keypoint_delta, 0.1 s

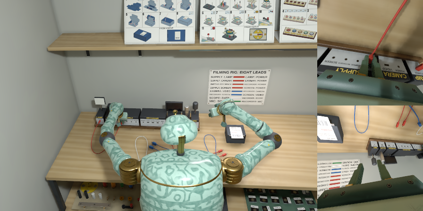R 293 991 1329, -20 71 67, -95 1 -31, 40. L -322 1195 1542, 0 90 43, -99 -6 12, 11. Base. Camera 1262, -3 57 82, 100 4 0

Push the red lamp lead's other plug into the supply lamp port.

R500501502 L501502504510498502489497505 B500500500
